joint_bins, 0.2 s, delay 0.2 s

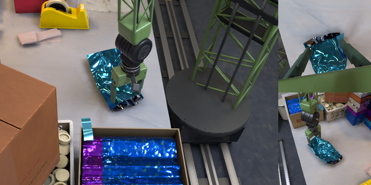R joints 4 71 115 1 -7 104, 721 -50 796, 0 0 -100, 94 -34 0, 92. Torso joints 938. Base. Camera 1455 486 1821, -56 -37 -74, -65 75 13

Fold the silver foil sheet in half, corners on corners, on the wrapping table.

128 131 127 128 126 128 226 128 128 128 128
